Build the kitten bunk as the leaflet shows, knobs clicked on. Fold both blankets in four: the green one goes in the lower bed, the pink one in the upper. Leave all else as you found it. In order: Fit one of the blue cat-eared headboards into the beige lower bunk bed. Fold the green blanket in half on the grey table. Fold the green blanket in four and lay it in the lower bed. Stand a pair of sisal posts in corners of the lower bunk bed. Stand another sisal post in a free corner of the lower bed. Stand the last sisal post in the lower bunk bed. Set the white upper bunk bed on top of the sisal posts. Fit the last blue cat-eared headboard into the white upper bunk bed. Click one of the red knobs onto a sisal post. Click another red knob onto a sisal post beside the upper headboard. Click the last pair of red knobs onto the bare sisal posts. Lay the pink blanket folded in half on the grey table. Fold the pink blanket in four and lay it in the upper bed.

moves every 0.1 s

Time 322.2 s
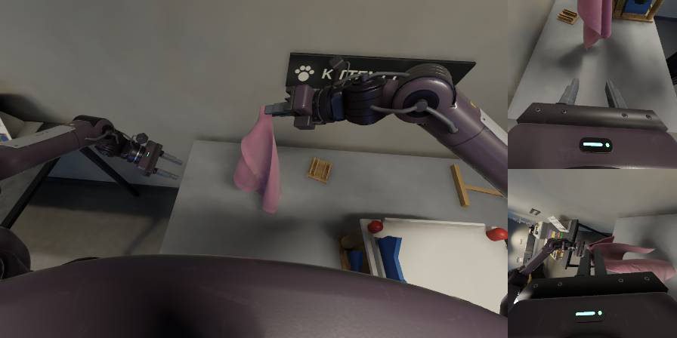C558 R509589347427552544566570527006e615573270 L434659348576564494492500400050e385566287

hold
hold
hold
hold
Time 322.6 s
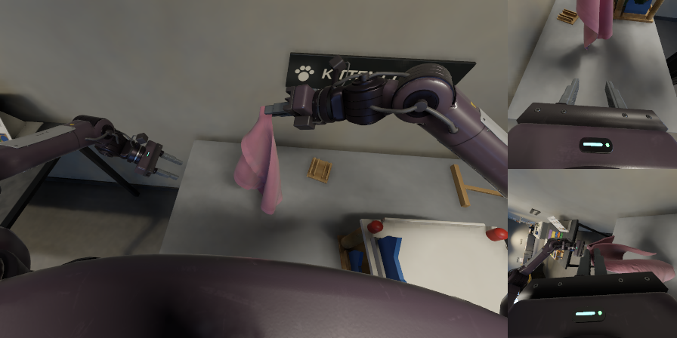C558 R509589347427552544566570527006e615573270 L434659348576564494492500400050e385566287

hold
hold
hold
hold
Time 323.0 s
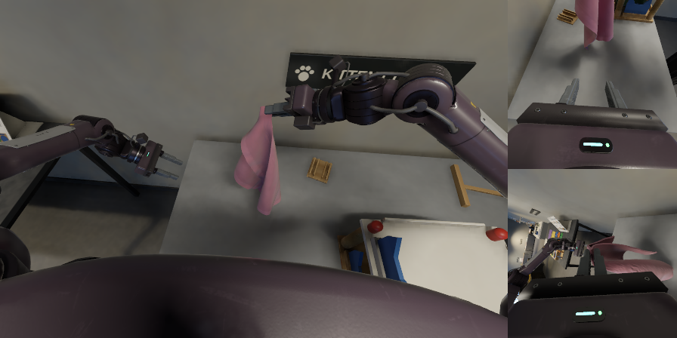C558 R509589347427552544566570527006e615573270 L434659348576564494492500400050e385566287

hold
hold
hold
hold
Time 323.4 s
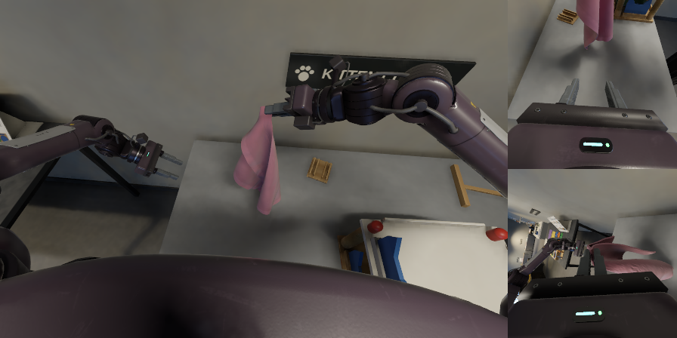C558 R509589347427552544566570527006e615573270 L434659348576564494492500400050e385566287

hold
hold
hold
hold
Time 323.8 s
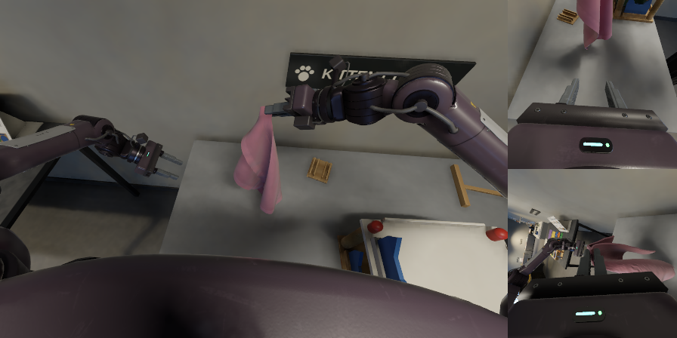C558 R509589347427552544566570527006e615573270 L434659348576564494492500400050e385566287

hold
hold
hold
hold
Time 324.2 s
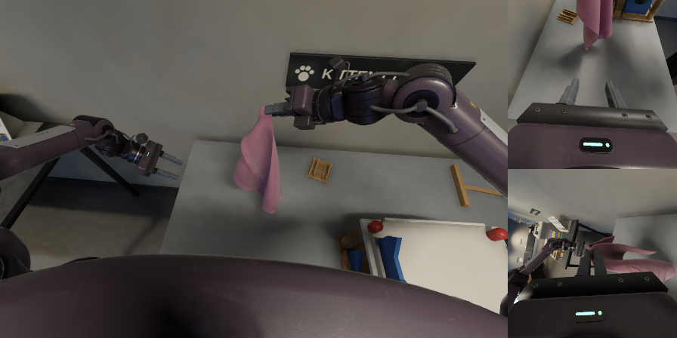C558 R509589347427552544566570527006e615573270 L434659348576564494492500400050e385566287

hold
hold
hold
hold
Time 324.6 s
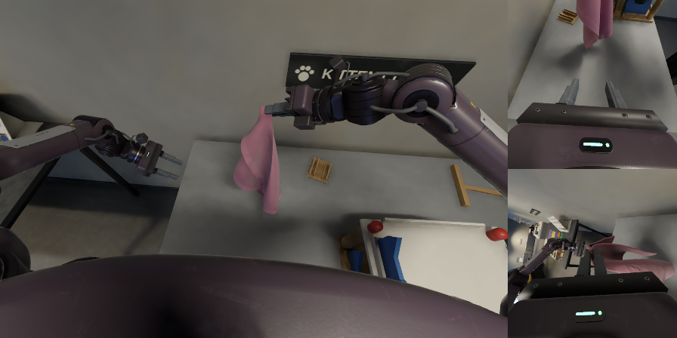C558 R509589347427552544566570527006e615573270 L434659348576564494492500400050e385566287

R501498498501500500500
R501498497501499499500 L502498498
R502498497502497499500 L502497498500500499500
R502498497503496499500 L503497498
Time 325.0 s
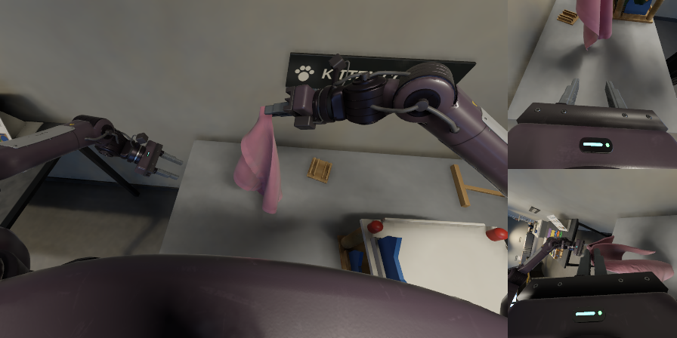C558 R509589347426552544566569530006e615572270 L434658347577564494492500400050e385566287

R502498496504495499500 L504497498500500499500
R502497495505494498500 L504497498500500499500
R503497495506494497500 L504496498500500498500
R503497494507493497500 L505496498
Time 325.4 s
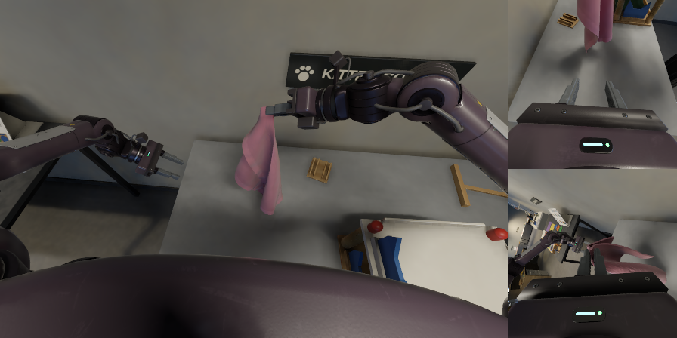C558 R509588346425551541565564540006e616572269 L435657347578562494492500400050e385566286

R503497494507492498500 L505496497500501499500
R503496495507492498500 L505495497500501498500
R503497495507492497500 L505495498500500498500
R502497494506492497500 L505496498500500498500
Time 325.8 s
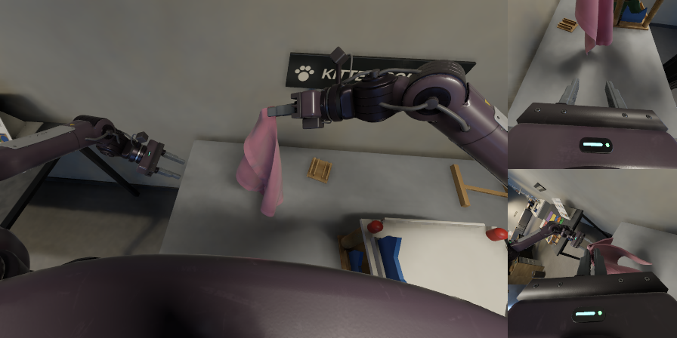C558 R510587344422550537562556555006e617571268 L437656347580560493491500400050e385566286

R502497494506492497500 L505496498500500498500
R503497494507492497500 L506495498500500498500
R503497494507492497500 L505495498500500498500
R503496494507492497500 L505496497500501498500
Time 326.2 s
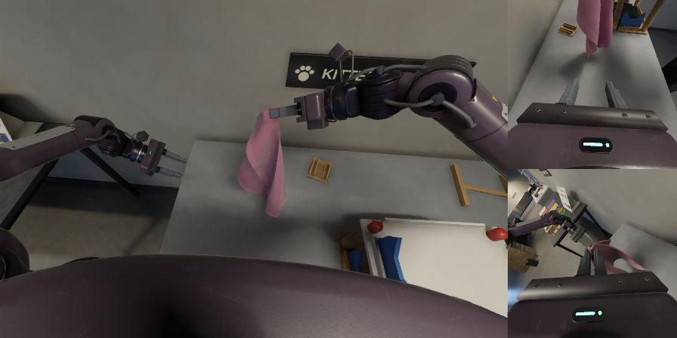C558 R511586342420551532557547567006e618569267 L439654346581558493491500400050e384566286

R502496494507492497500 L505496497
R502497494507492497500 L505495498500500498500
R503498494506492497500 L505495498500500498500
R503497494506492497500 L505496497500500498500
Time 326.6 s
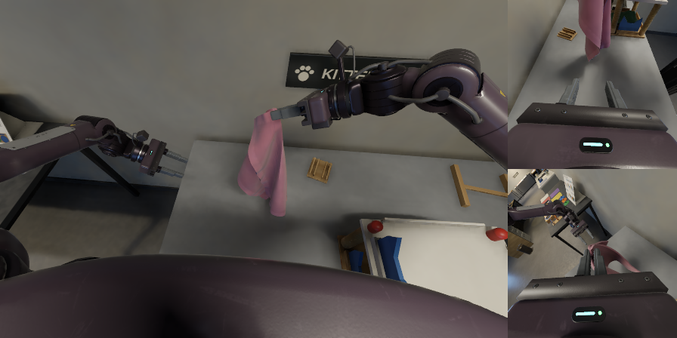C558 R512585340419552528550537578006e618568268 L441653346583555492490500400050e384566285

R503497494507492497500 L505496498500500498500
R503497494507492497500 L505496498500500498500
R503497494507492497500 L505495498
R503497494507492497500 L505495497500501498500
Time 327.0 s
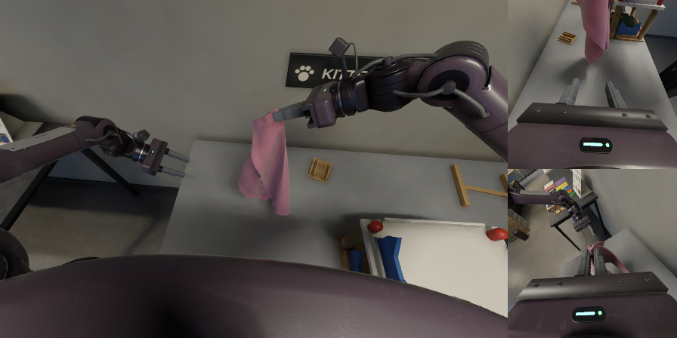C558 R512584338418553523541526587006e619566268 L442651346584553492490500400050e384567285

R503497494507492498500 L505495497
R503497494506492497500 L505496498500500498500
R503497494506492497500e499493505 L504496498500500498500
R502497495507492497500e500493503 L504496498500500498500
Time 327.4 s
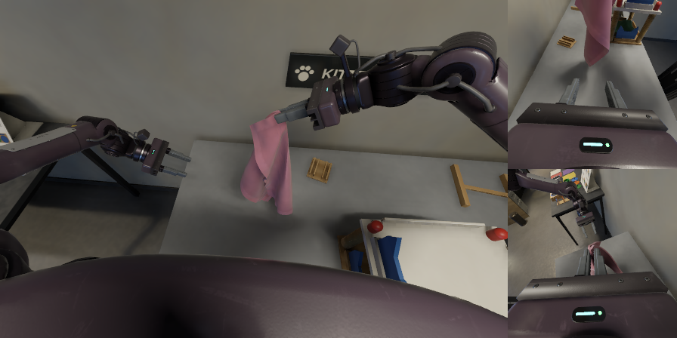C558 R513583336418555518531515594006e619563269 L444650345586550491490500401050e384567285

R502498495507492497500 L504495498
R503497495506493498500 L504496497500500499500
R503498495505494498500 L504497497500500498500
R503498495504495498500 L504497498
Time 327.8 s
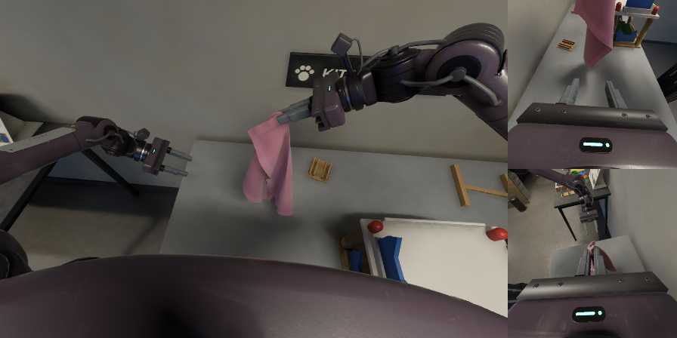C558 R514582335419556514521505598006e619561269 L446648345587548491490500401050e383567284

R502498496504495498500 L503497499500501499500
R501499497503496499500 L503497498
R501499497502498499500
hold
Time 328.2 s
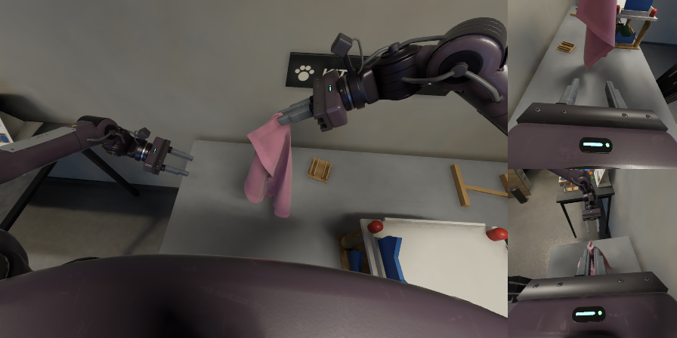C558 R514582334419558512515501599006e619561270 L447647345588547490489500401050e384567284

R501498498501499500500 L501498498
hold
L501499499
hold
